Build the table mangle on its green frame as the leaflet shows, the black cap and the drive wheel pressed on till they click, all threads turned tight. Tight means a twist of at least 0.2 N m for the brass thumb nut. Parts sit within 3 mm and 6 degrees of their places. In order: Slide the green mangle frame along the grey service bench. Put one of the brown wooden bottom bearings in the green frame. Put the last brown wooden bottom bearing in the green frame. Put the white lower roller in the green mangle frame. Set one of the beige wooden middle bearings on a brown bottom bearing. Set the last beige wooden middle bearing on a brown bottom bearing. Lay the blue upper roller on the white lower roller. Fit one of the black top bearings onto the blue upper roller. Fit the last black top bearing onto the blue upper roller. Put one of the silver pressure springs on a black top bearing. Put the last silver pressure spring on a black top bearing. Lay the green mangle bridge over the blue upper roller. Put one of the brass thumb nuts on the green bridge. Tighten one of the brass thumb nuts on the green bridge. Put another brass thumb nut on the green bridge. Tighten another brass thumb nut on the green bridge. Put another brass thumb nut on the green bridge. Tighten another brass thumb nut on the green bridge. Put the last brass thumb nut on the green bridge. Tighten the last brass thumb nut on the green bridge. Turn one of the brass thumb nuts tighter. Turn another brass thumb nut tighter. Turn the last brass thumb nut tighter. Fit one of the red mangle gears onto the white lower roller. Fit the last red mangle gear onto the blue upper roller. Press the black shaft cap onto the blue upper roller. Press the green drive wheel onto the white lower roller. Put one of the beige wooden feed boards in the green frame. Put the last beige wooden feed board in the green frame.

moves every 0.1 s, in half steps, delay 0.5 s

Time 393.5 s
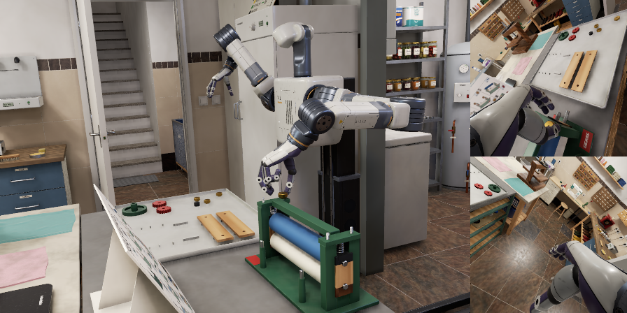C512 R479528800500600500407500464096t515488623i521606624m504606625r487607622l472604602e493462735 L524577515500600501596500472029t521477625i524432625m506432625r490459566l478461559e617535542

L522502559e537528520
L513502555i500507499
L484504544t501500500
L459502521i500501500m500507499
L455502489m500502500
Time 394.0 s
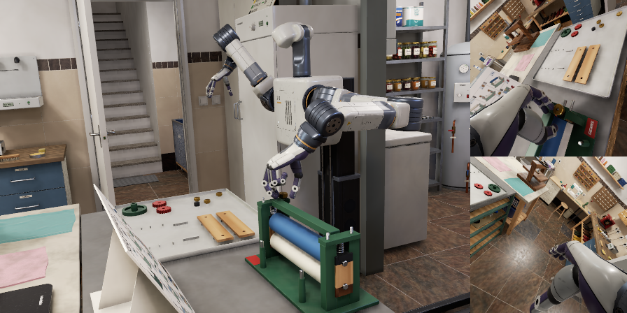C512 R479528799500600500407500464096t515488623i521606624m504606625r487607622l472604602e493462735 L528577507499600500596501472028t513473624i524429626m506432625r490459566l478461559e617535542

L468502461i500499500
L481500446m500499500
L493498444t493497500
L518498451t491494500
L540502473t491491499
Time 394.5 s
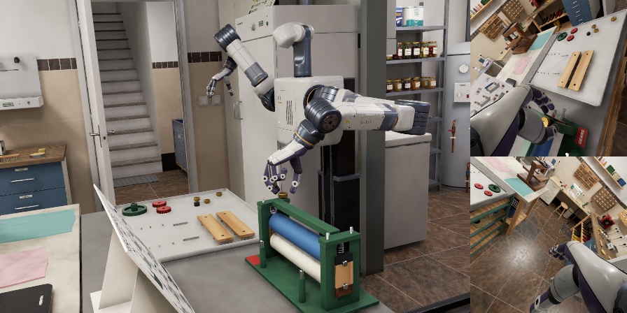C512 R480528800500600500407500464096t515488623i521606624m504606625r487607622l472604602e493462735 L527577517500600500596500472028t515475624i524433625m506431625r490459566l478461559e621537544

L543502510t498498499
L531500542t500500499
L522500559t502501500
L511502556i500507499e528520516
L483504542m501505499e504506502
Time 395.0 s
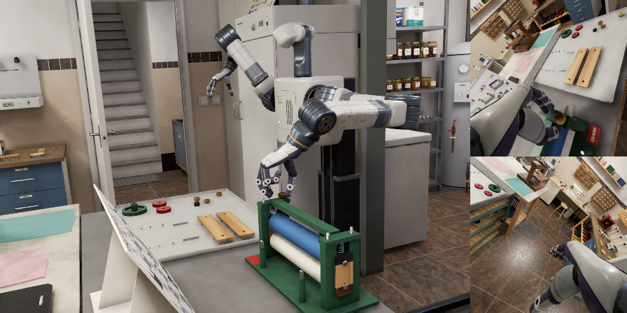C512 R480528800500600500407500464096t515488623i521606624m504606625r487607622l472604602e493462735 L524576507500600500596500472030t516476625i524432625m506432625r490459566l478461559e614533541

L458502519i500501500m500507498e477492488
L456500488m500502499
L469500462
L481500446m500499500
L485500446m500499501
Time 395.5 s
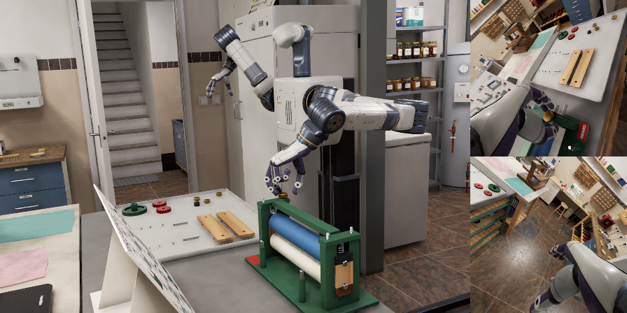C512 R479528800500600500407500464096t515488623i521606624m504606625r487607622l472604602e493462735 L530576513499600500596501472031t515474624i524430625m506426627r490459566l478461559e622538545

L488502459t490495500
Lt489491499
Lt496496499
L501500502t500499500
Lt502501500
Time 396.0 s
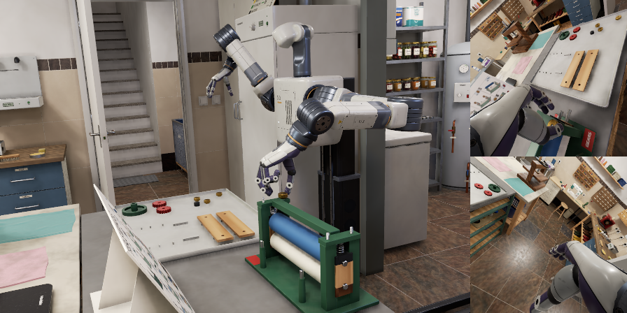C512 R480528801500600500407500464096t515488623i521606624m504606625r487607622l472604602e493462735 L523577513500600501596500472033t525480625i524432625m506432625r490459566l478461559e616534542

L519500494
L543498487
L550498499
L537500527
L523502549
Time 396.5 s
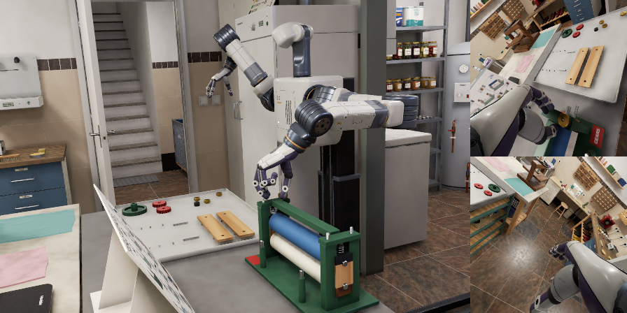C512 R479528800500600500407500464096t515488623i521606624m504606625r487607622l472604602e493462735 L521577508500600500596500472026t513473624i524432625m506432625r490459566l478461559e612533540

L521506561
L499504551i500507499
L469504539m501506498
L455500505i500501500m500505498
L462502474i500499500m500501499
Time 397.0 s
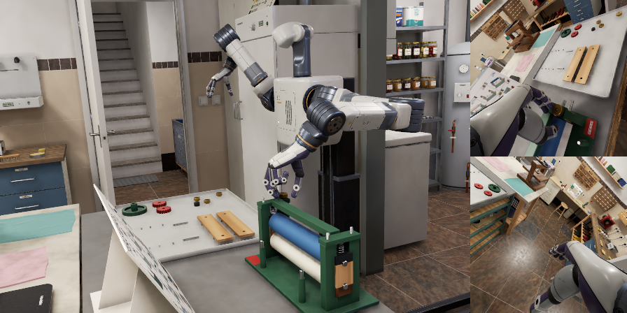C512 R479528800500600500407500464096t515488623i521606624m504606625r487607622l472604602e493462735 L528576507499600500596501472030t515475624i523428626m506431626r490459566l478461559e618536543

L476502449
L483500443m500499501
L506498446t491497500
L533500453t486496500
L543508487t489495499
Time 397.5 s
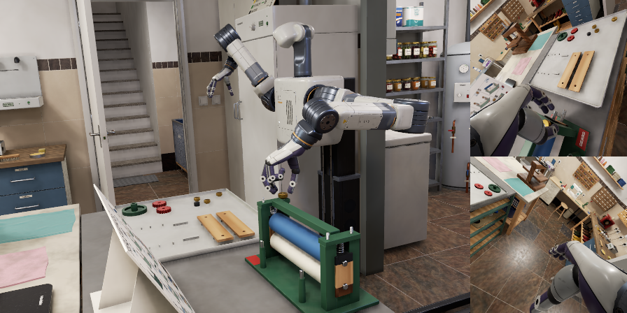C512 R480528800500600500407500464096t515488623i521606624m504606625r487607622l472604602e493462735 L526577517500600500596500472027t515475624i524433625m506432625r490459566l478461559e620536544

L535504524t497499500e540528521
L524500553t499500500
L521502564t502501500
L500502553i500507499
L469502534m501506498
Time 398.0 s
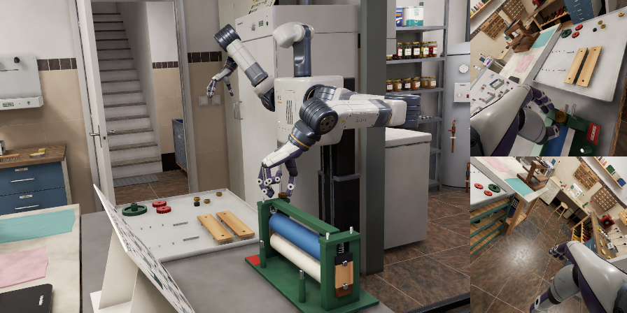C512 R480528801500600500407500464096t515488623i521606624m504606625r487607622l472604602e493462735 L524576508500600500596500472030t518476625i524432625m506431625r490459566l478461559e615534541

L454500501i500501500m500504499
L462500474i500499500m500501499
L476502454
L484500444m500499500
L506500446
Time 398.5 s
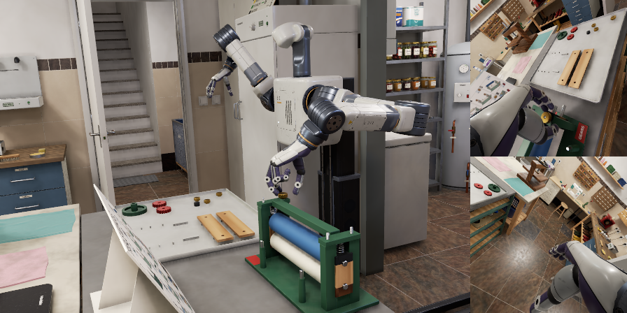C512 R479528800500600500407500464096t515488623i521606624m504606625r487607622l472604602e493462735 L530577516500600500596500472029t514475624i524431625m506429626r490459566l478461559e623539545

L532500452t487494500
L541506488t492494499
L536502526t498498499
L525500555t500501500
L521500561t502504500i501502499m500497500
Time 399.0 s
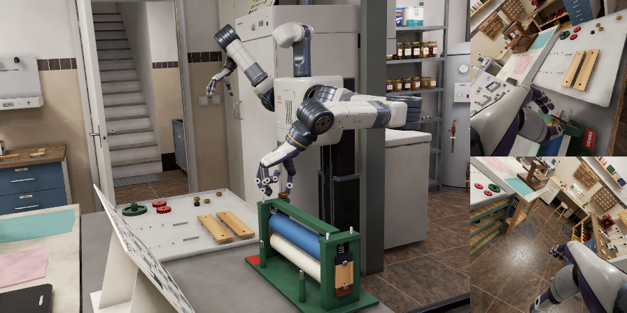C512 R480528801500600500407500464096t515488623i521606624m504606625r487607622l472604602e493462735 L523576512500600501596500472033t528479625i524432625m506432625r490459566l478461559e615534541

L506500534m500498500
L483498494
L472496475m500503499
hold
L493500495
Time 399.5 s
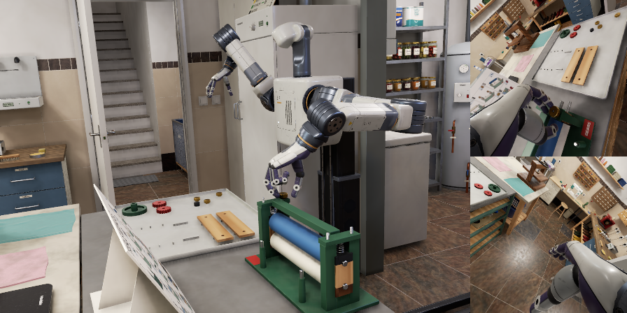C512 R479528800500600500407500464096t515488623i521606624m504606625r487607622l472604602e493462735 L529577510499600500596501472031t514474624i524426626m506431625r490459566l478461559e620537544

hold
hold
hold
hold
hold
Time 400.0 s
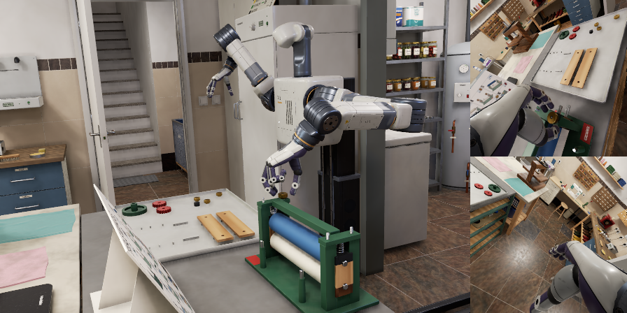C512 R479528800500600500407500464096t515488623i521606624m504606625r487607622l472604602e493462735 L527576512500600500596500472033t515477624i524429625m506429625r490459566l478461559e619536543

hold
hold
hold
hold
hold
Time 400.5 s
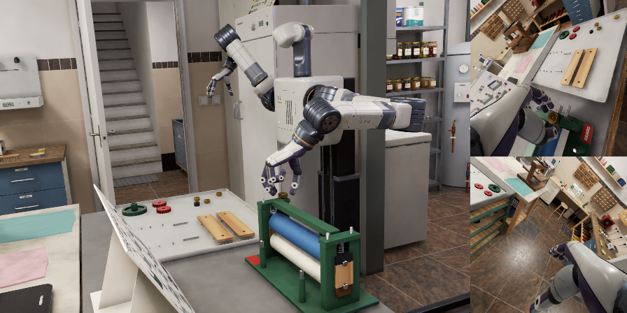C512 R480528800500600500407500464096t515488623i521606624m504606625r487607622l472604602e493462735 L527576512500600500596500472033t515477624i524429625m506429625r490459566l478461559e618536543

L496468509500502500500t500502500i500497500m500498500
L492438526500504500500
L477438560500508500500
L467468591500512500500
L458490612500514500500e493502500
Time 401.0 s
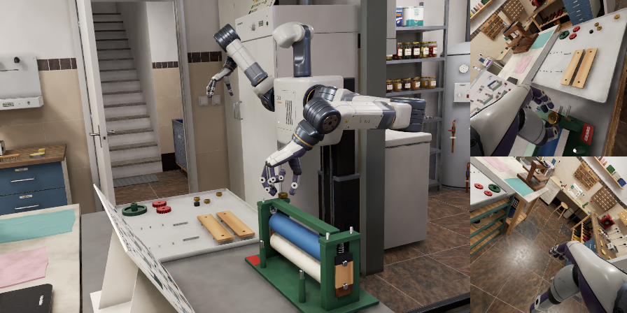C512 R479528800500600500407500464096t515488623i521606624m504606625r487607622l472604602e493462735 L527576512500600500596500472033t515477624i524429625m506429625r490459566l478461559e618536543

L458498616500516500500e491502496
L458500616500516500500
L458504616502516499500
L458506616502516499500
L457508617503516501500
